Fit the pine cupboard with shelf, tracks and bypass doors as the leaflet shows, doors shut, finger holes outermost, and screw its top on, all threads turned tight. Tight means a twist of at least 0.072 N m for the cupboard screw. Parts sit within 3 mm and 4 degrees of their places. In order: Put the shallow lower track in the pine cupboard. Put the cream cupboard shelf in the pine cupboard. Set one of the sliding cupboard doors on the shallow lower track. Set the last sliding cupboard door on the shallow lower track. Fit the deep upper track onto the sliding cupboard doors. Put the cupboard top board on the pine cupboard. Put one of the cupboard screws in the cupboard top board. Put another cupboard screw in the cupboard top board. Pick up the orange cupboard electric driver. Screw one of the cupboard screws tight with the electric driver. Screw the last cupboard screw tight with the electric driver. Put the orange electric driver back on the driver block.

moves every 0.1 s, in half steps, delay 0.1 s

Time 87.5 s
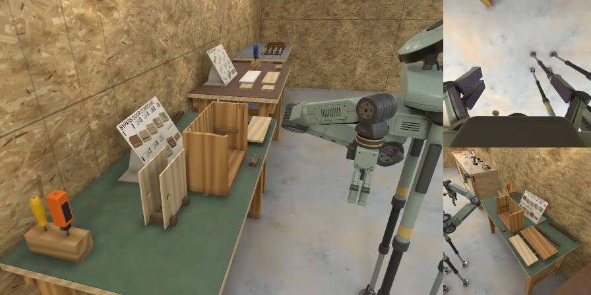C526 R592625428500600500544500590120e564600505

hold
R500494500
R500480500e500482500
R500464500e500464500
R500454500e500454500
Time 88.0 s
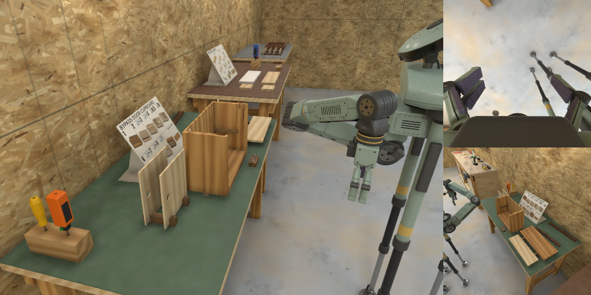C526 R592622428500600500544500590120e564598505

R500452500e500454500
R500456500e500456500
R500466500e499462501
R500484500e499480501
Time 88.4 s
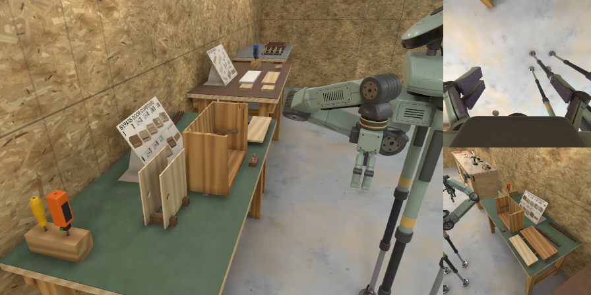C526 R592612428500600500544500590120e564588505

hold
hold
hold
hold
R496504516500504500460e505486527
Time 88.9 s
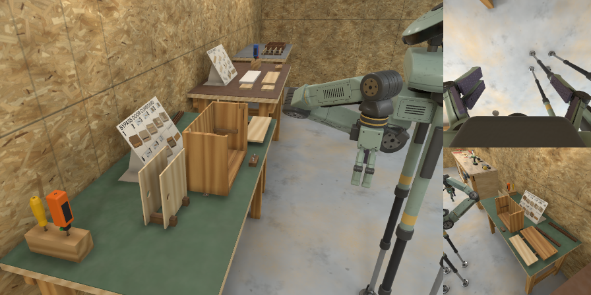C526 R592611428500600500544500590120e564585506

R494508536500508500460e509478555
R489514561500512500460e508494576
R483518583500516500460e510508594
R477524601500520500460e525500622
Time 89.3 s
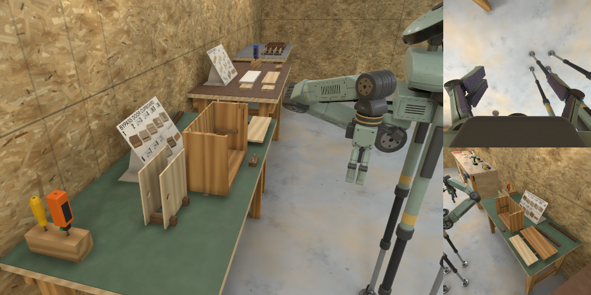C526 R591612433500600500548500588112e565583515

R477524613500522500460e536506632
R479526617501522499464e544516631
R477526615501522499500e561510628
R476526617501524499500e578508630
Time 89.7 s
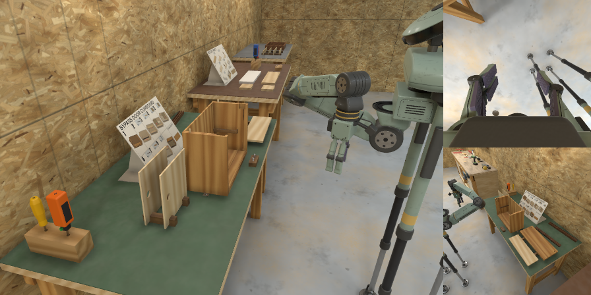C526 R586618458500600499562501579072e572585543

R477526618501524499500e591510623
R477526618501522499500e607502614
R476526617501522501500e614504601
R477526613501522501500e617502582
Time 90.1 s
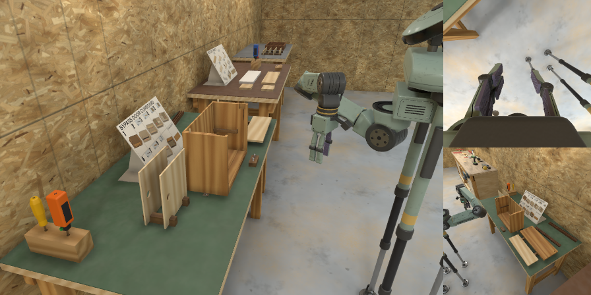C526 R581624484500600499575500566055e593587571

R476528617503524500500e616510572
R476526617503524500500e617504557
R477526618501522499500e608514546
R477526615501522501500e603508533
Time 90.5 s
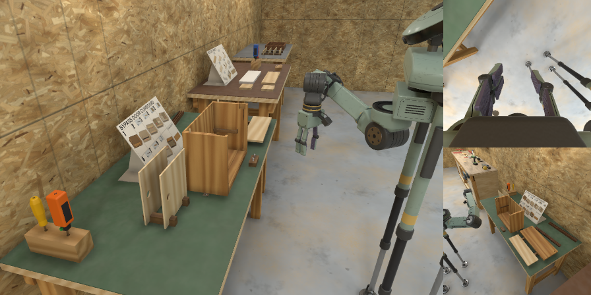C526 R576630509500600500585500552055e618589587

R474526616501524501500e594502522
R477526615503524500500e577512517
R476526617503522500500
R476526614501522501500e558502505
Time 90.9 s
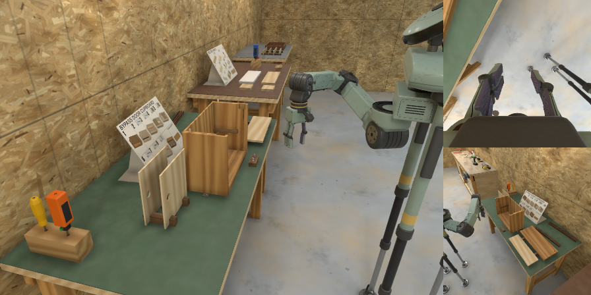C526 R571636535500600500593500537055e638592593

R474528618501524501500e552490500
R477526615501522501500e535502500
R474526616501522501500e521516504
R474526616503524500500e509520505
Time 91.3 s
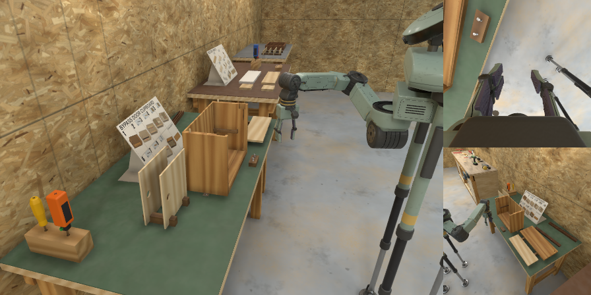C526 R566642560500600499598500521055e649594594

R476526614503524500500e502516504
R474526616501522501500e496518504
R474526616501522501500
R473528614503522500500
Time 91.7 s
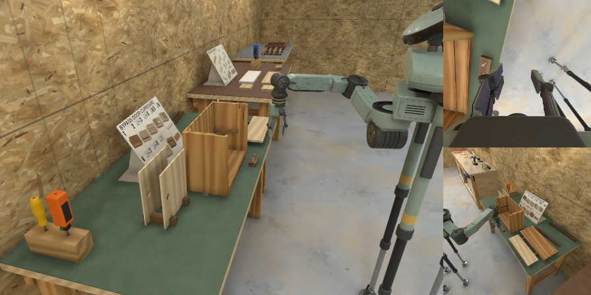C526 R562647582501600499600499505055e650598595

R473528611503522500500
R474524601504520501500
R479520587503518503500
R482514563501514501500
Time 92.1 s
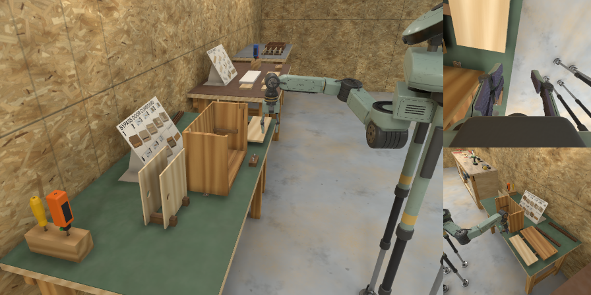C526 R557653609501600499599499487055e645602595

R487508537503508500500
R491504516
hold
hold
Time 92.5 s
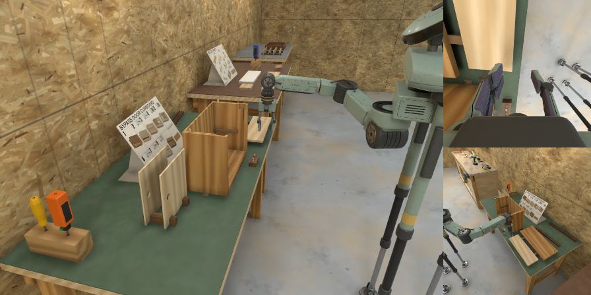C526 R554655619500600500598500480055e641603595

R500500500
hold
B505499500
B513496501
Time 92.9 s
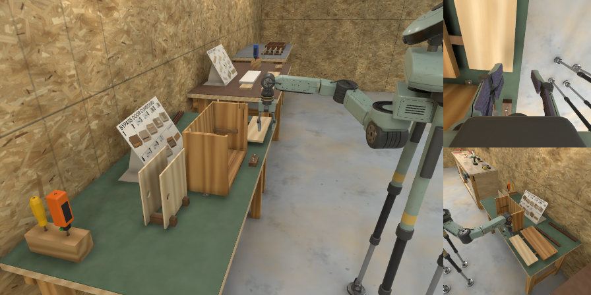C526 R554655619500600500598500480055e641603595

B522493502
B531490503
B539488504
B546486505
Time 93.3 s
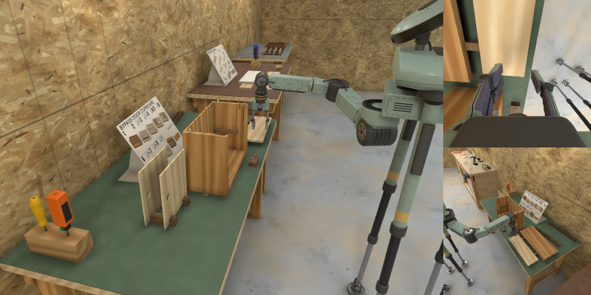C526 R545655626500600501598500481055e634603601

B552484505
B557482505
B561481506
B564480506
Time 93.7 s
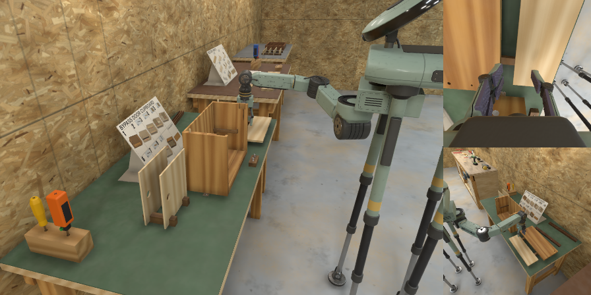C526 R528655638500600501598500482055e615603616

B566480506
B567479506
B565480506
B562481506
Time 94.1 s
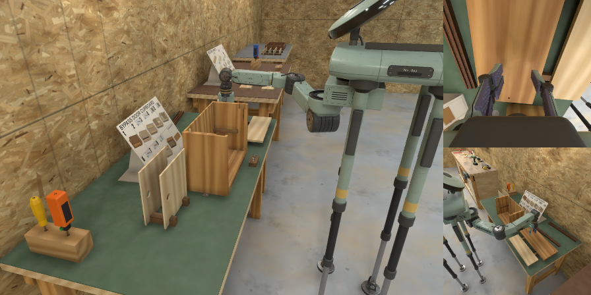C526 R500656658500600500599500484055e591603635

B558482506
B554483505
B548485504
B540488504
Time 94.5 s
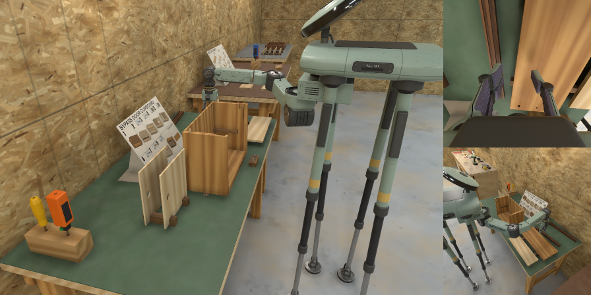C526 R478656672500600500599500486055e568603652

B533490504
B524492503
B516495501
hold
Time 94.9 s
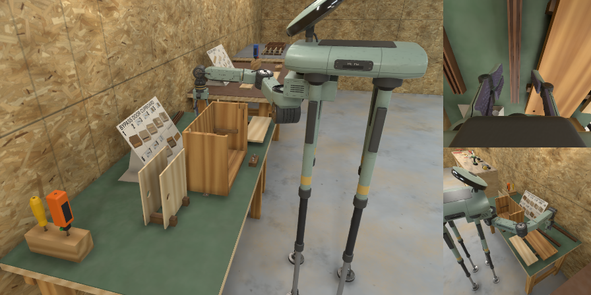C526 R466656680500600500599500487055e555603661

hold
hold
hold
hold
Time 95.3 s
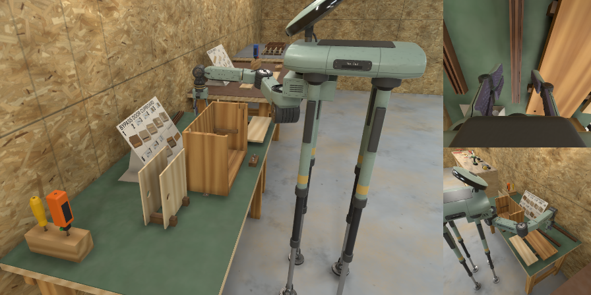C526 R466655680500600500599500487055e554603662

hold
hold
R500516503
R499534504
R499552507
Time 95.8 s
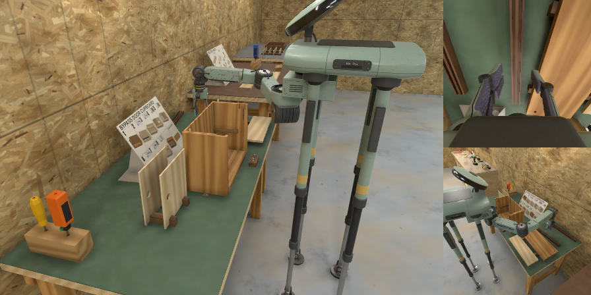C526 R466657680500600501599500487055e554604662

R497562509
R499560507499502501500
R500552503
R501542501
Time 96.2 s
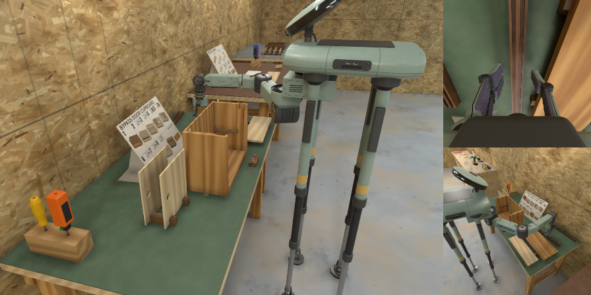C526 R466669682500600500599500486055e554610663

R500532500
R500518500
hold
hold
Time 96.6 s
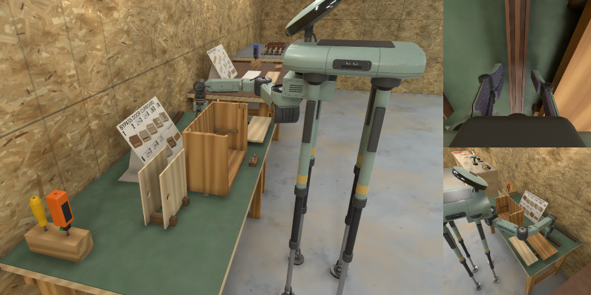C526 R466676682500600500599500486055e554613663

R500500500500500500467
hold
hold
hold
hold
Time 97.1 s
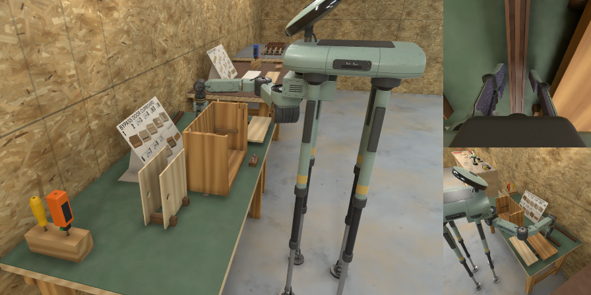C526 R466676682500600500599500486042e554613663

hold
hold
hold
hold
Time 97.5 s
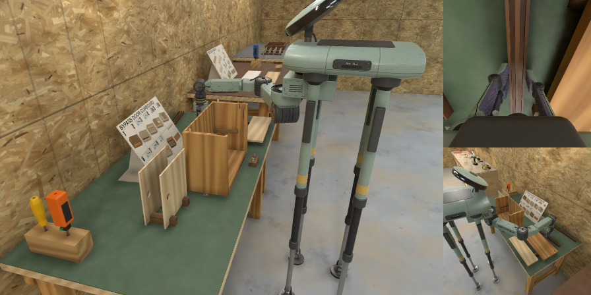C526 R466676682500600500599500486031e554613663

hold
R500482500
R500460500
R500432500
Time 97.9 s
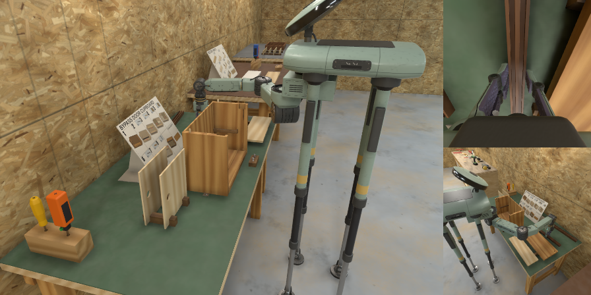C526 R466674682500600500599500486031e554613663

R500410500
R500392500
R499382499
R499380499
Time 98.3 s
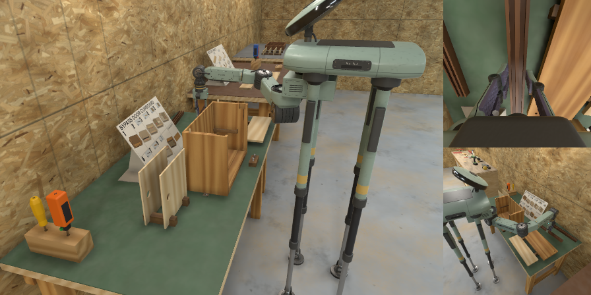C526 R466653682499600500599500486031e554603662

R500380500
R500380500
R500382500
R500380500
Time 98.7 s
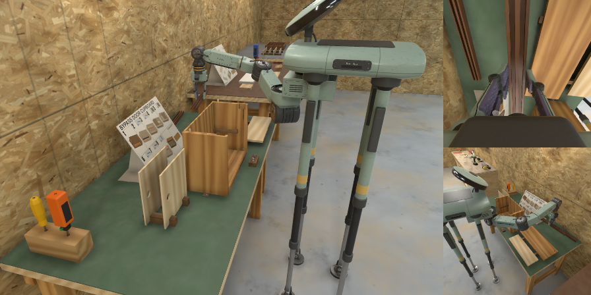C526 R466627682500600499599500486031e550591658

R499382499
R499394499
R500408500
R500436500
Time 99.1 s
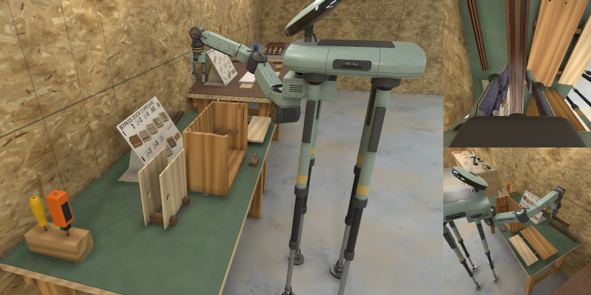C526 R466602682500600499599500486031e543579652

R500460500
R499480501
hold
hold
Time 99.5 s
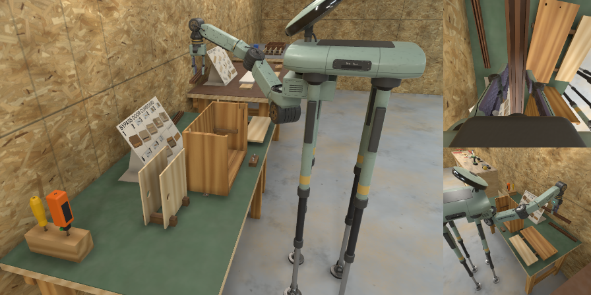C526 R466594682500600500599500486031e539574648

hold
B497501503
B488503511
B476505523
B464507534
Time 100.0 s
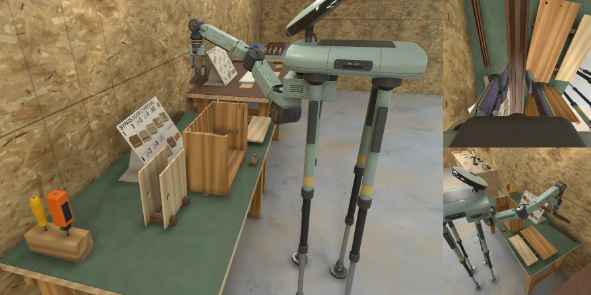C526 R465595679500600499599500487031e539574645

B454508544
B445509552
B441510556
B437511560
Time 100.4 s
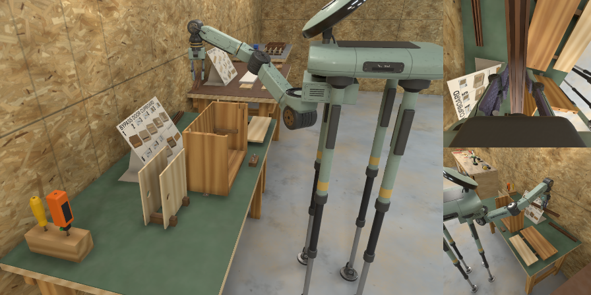C526 R467595648500600500600500500031e544574625

B437510561
B441510557
B446509552
B453508546
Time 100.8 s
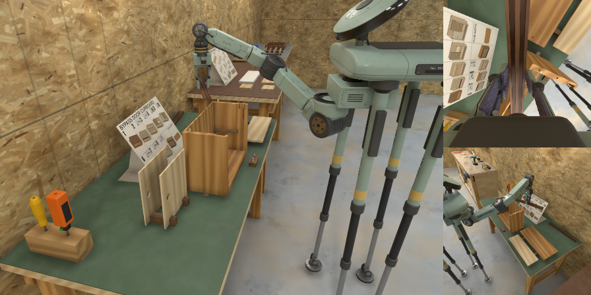C526 R476594605500600500598500518031e556574596

B463507536
B474505526
B487503513
hold
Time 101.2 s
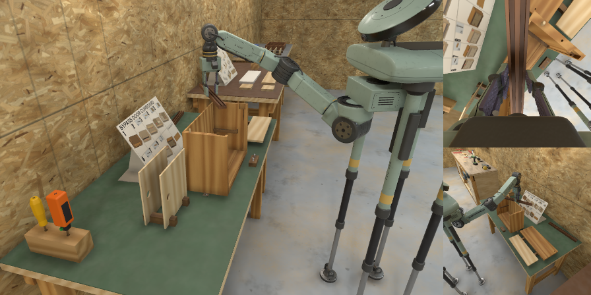C526 R486594579500600500596500529031e567574580

hold
hold
hold
hold
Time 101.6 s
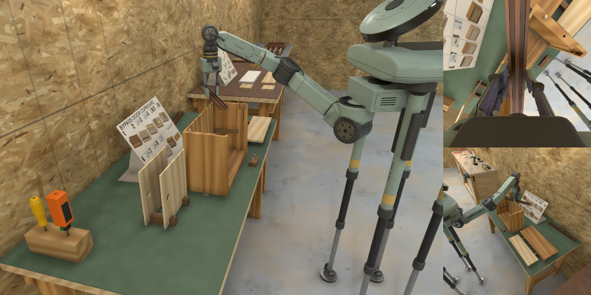C526 R486595578500600500596500529031e567574579

hold
hold
R510500490497506500500
R520500478494514500500
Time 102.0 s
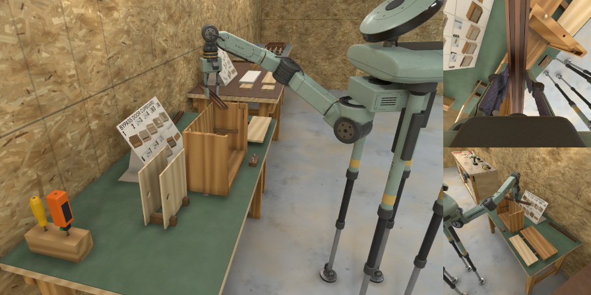C526 R486595578500600499596500529031e567574579

R536500465489524500500
R548500452484534499500
R560500438480542498500
R567502431477548498500
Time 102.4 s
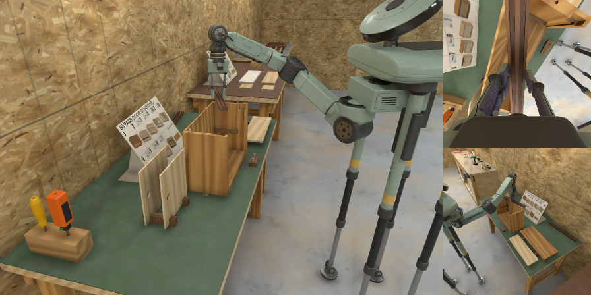C526 R495595569498600491600502508031e574574585

R563502436479544499500
R552500447482536499500
R537500463486526498500
R523500475490518499500
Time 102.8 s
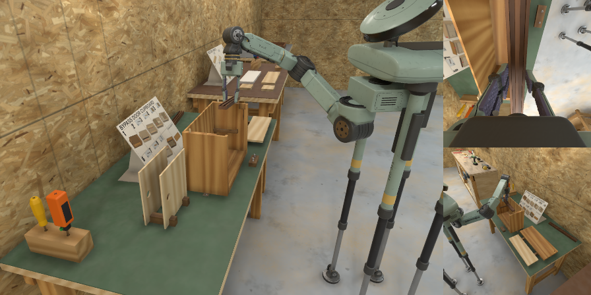C526 R507595556494598479597501478031e587575595

R511500488
hold
R500498500499500499500
hold
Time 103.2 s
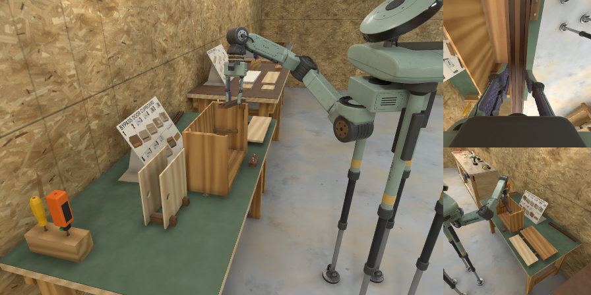C526 R510596554493597477596500472031e590576596

hold
R500500500
hold
hold
R499500501
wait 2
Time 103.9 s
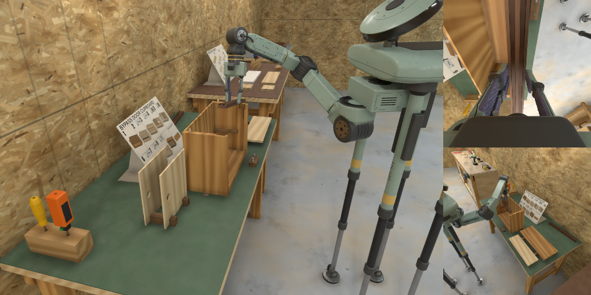C526 R509595554494597476596500472031e590576596

hold
R500518500
R500540500
R500562500
R500578500e515532522
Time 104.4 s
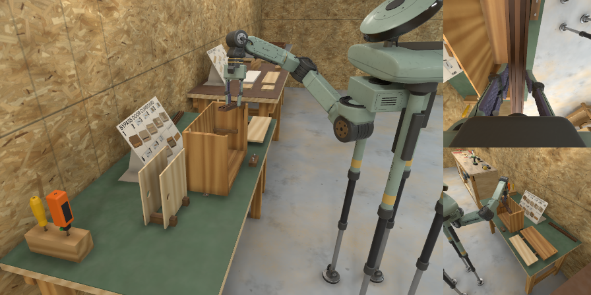C526 R509600554494597476596500472031e590578598

R500586500
R500586500
R500586500
R501590499500500503500
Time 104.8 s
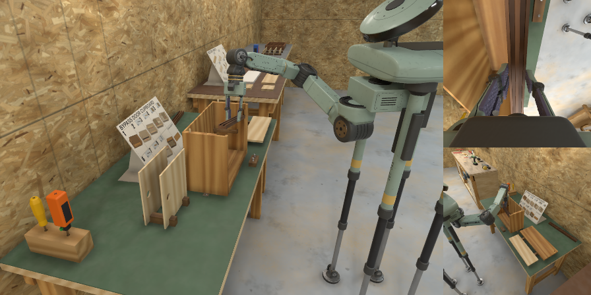C526 R509618554494597476596500472031e593586602

R500596500
R500604500
R500604500
R500602500
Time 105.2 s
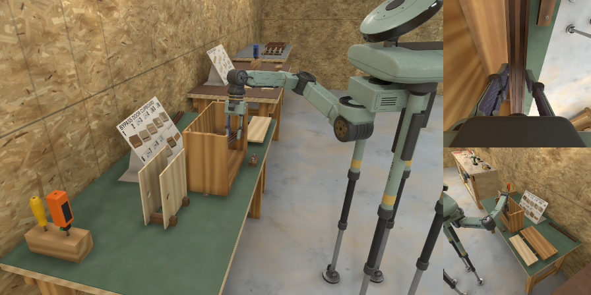C526 R509639554493597476596501472031e594596606

R500584500509502503500
R499568499517502505500
R498552496523502508500
R500544497526502510500
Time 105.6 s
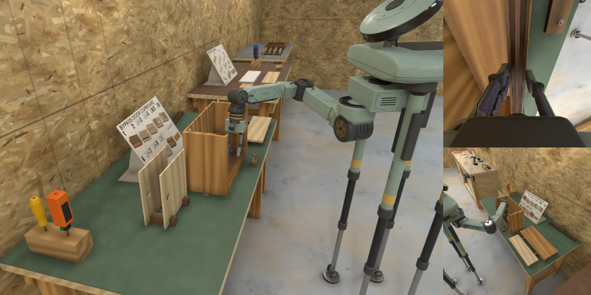C526 R509659554491598482596504472031e594603608

R500538497526502510500
R500534497524500509500
R500528497516500507500
R501520499506502503500
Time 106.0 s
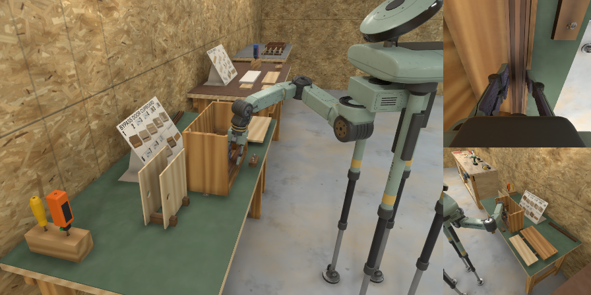C526 R509668553484599502595516473031e591600606

R503512500501500496500
R504508498498500490500
R500504500495500485500
R496504502495500482500
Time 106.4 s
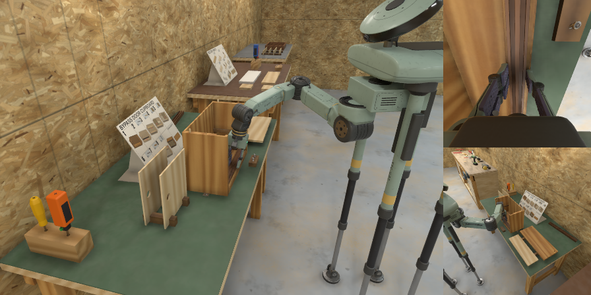C526 R509671553486599504595514473031e589600605

R497504500495500485500
R497504500495500487500
R497504500497500492500
hold
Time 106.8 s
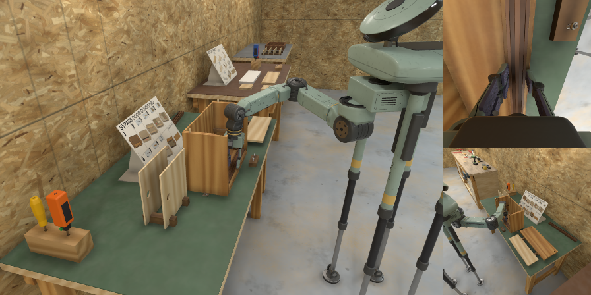C526 R509672553499600500596501472031e584601603

hold
R500500500500500500500
hold
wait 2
R500500500500500500515
